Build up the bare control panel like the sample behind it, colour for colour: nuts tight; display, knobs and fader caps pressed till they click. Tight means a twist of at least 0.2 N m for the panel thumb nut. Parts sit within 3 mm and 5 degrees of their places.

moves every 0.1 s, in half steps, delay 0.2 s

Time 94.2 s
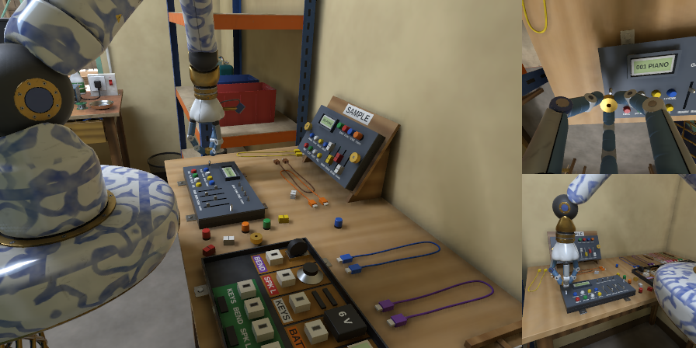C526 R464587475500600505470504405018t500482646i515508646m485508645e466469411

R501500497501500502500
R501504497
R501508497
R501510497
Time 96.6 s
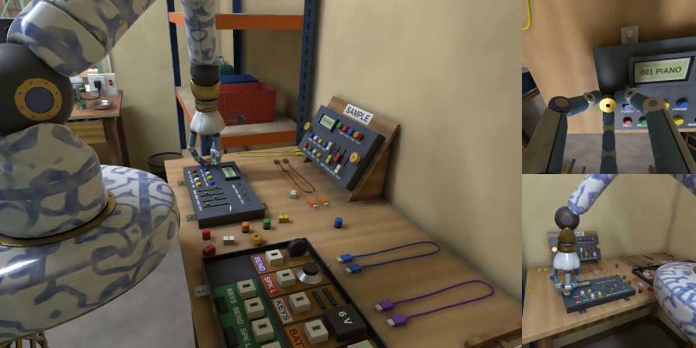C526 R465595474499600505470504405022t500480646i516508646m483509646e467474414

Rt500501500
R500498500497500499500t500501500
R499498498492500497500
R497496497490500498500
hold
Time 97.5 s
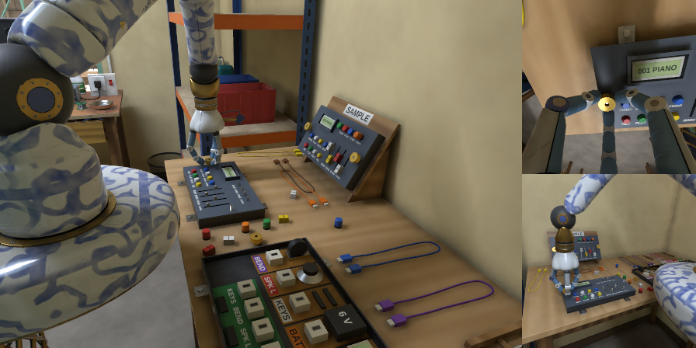C526 R464594474500600500470500405025t500478646i517509646m482510645e466474416

Ri496498501m503499501
R500500500t500501500i499499500
Rt500505498i495497497m506497497
Rt500507497i492496496m508496496
Rt500507497i492496495m508495495
Rt500508497i491495495m509495495
Rt500509496i489494494m511494494
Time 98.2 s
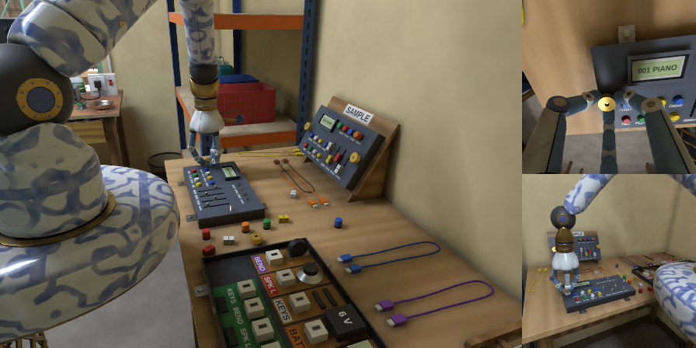C526 R464594474500600500470500405020t500479646i514508646m485508646e466474416

hold
hold
Rt500508497
hold
R499496498
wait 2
R500498500500548500500
R500498500500596500500t500511496i487493493m514493493
R497498499500614500500t500512495i485492492m515492492
R499500498501614502500t500514494i483491490m517490490
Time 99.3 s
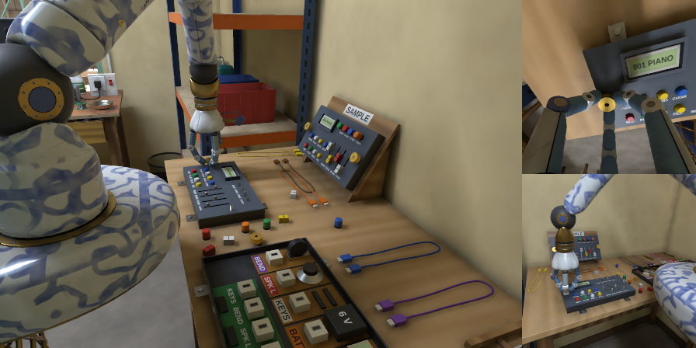C526 R464594474500600500447500415019t500479646i514507646m486509646e465474416

R500500500501614502500t500515493i481490488m519488488e460492514
R500500500498614501500t500516492i480490487m520488487
R501500497498616501500i480490488
R501500497500614500500m521488487
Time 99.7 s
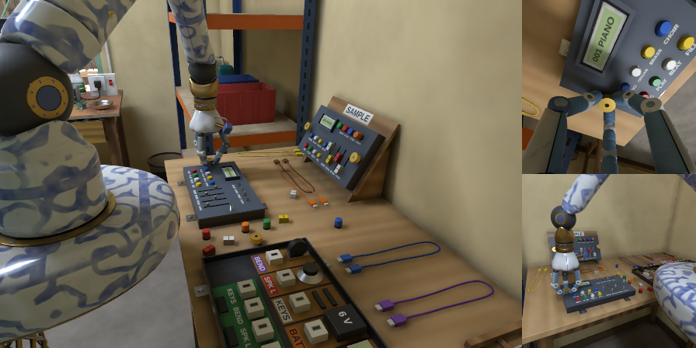C526 R464594474500600500401500485018t500481646i513507646m486509646e457472419

R501498497500614500500t500514493m520488487
R501500497499614503500
R500500496499614503500e459502512
R502500495498614501500
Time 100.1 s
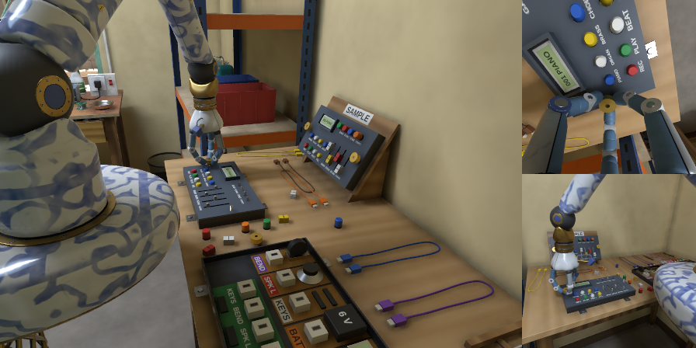C526 R464594474500600500425500567018t500482645i513508646m485510646e449471421

R500500496498614501500
R501500493498614501500
R501500493498614501500
R499502494498608501500t500512494i480489487m521485486
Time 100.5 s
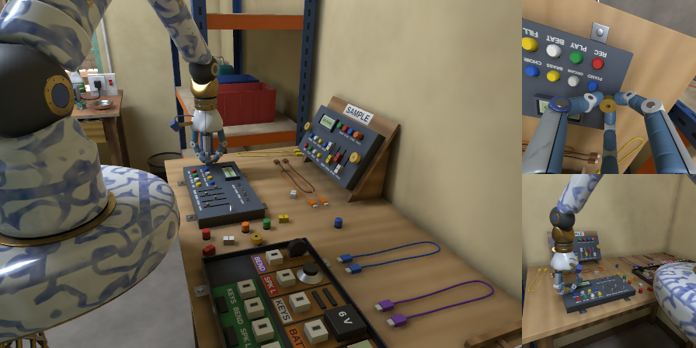C526 R464594474500600500503500600018t500482645i513509646m485511646e440472424

R499502494498566501500
R499500492498522501500
hold
Rt500511495i479490487
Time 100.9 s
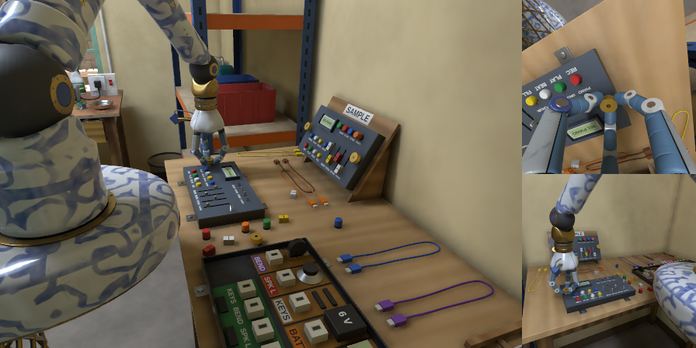C526 R464594474500600500561500580018t500483645i513509646m486511646e434473426

R499500494499506498500
R503498497498544501500
R505498498498586501500i478490486e470514511
R504498498498606501500
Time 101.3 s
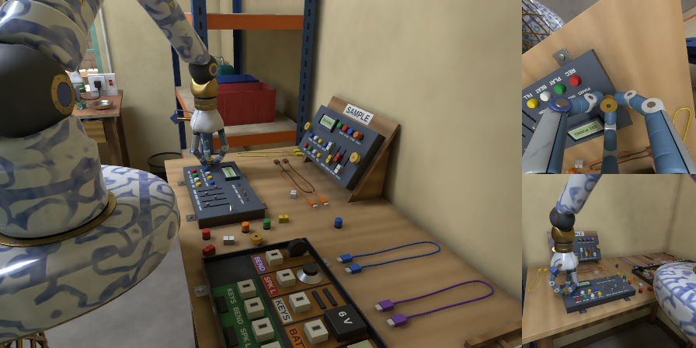C526 R464594474500600501567499575018t500483645i513509646m486511646e434473426

R504498498500610500500
R503500497500610500500t500514493i478492487m520487487
R501502497498610501500
R502500499498608501500e464522512
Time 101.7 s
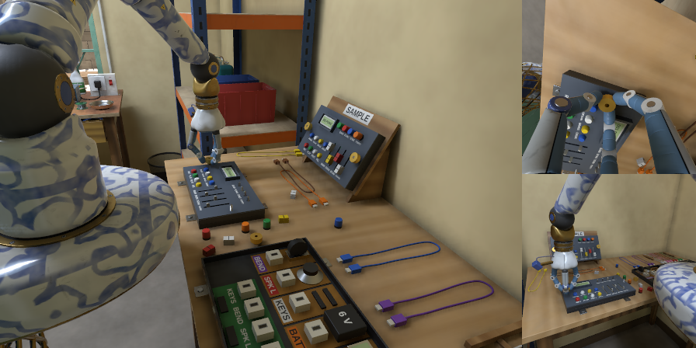C526 R465593475500600500600500505018t500481646i513507645m486509646e427476428

R502500499500608500500
R500500500500610500500i479493488
R500500500500610500500
R500500500500610500500e468526508
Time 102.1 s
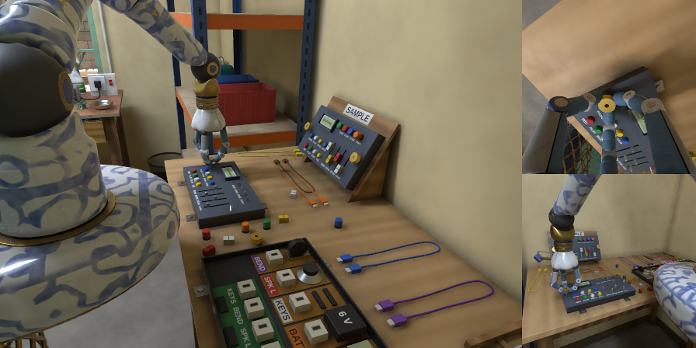C526 R465593475500600500571500429018t500481646i512508645m485509646e420480430

R501500502500602500500t500511495i485494492m517491491
R501496502500558500500t500503499i495497498m506497498
R501494502500504500500t500499500i501500500m500499500
R501494502500446500500t500498500m500499499
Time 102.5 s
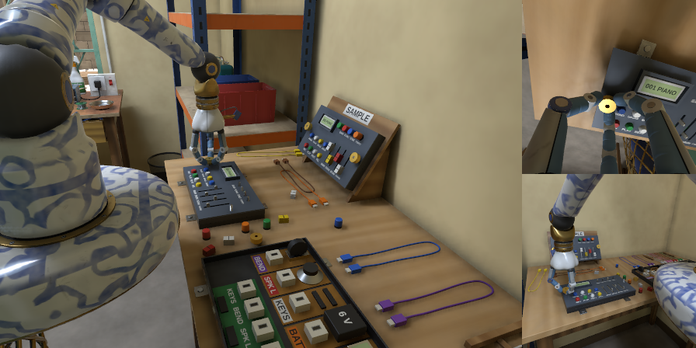C526 R465593475500600500502500400018t500482645i512509645m484510646e414485431

R500496500500402500500t500497500i501500499m499499499
R500498500502386499500i501500499m500500499e525476491
R499498498502384499500t500498500i501501500m500500499
R499498498499384498500
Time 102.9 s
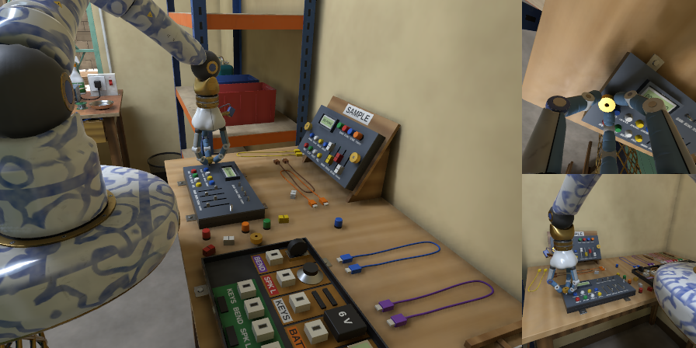C526 R465593475500600500548500412023t500479646i514509645m482510647e416483431

R500500500500384500500t500501500
R500500500500384500500t500501500i503501500m499501500
R499498498500382500500i504501501m498501501e531482491
R499498498500384500500
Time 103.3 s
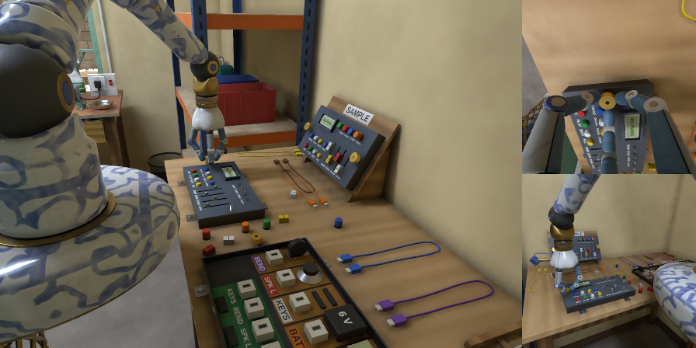C526 R465593475500600500598500481024t500478646i515510645m482511646e423478429

R499500498500384500500
R500500500500384500500t500499500i502501500
R500500500500384500500t500499501
R500500500500384500500
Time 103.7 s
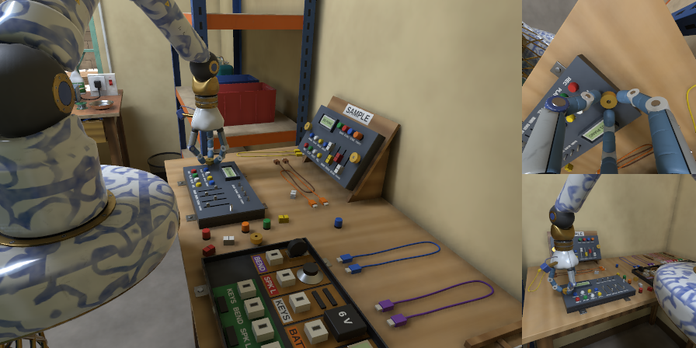C526 R465593474500600500576500564027t500478646i518511646m481511647e430474426

R499500498500384500500e533492490
R499500498500386500500
R499500498500386500500
R499498498500384500500
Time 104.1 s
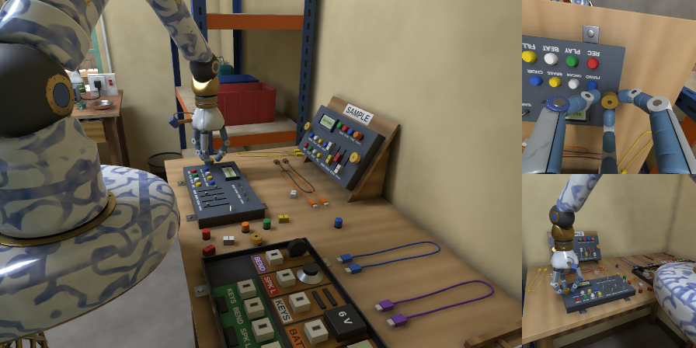C526 R465593474500600500498500600029t500477647i519512646m481511647e439472424

R499498498500384500500
R500500500502384499500
R500500500502384499500e531500491
R499500498499384498500
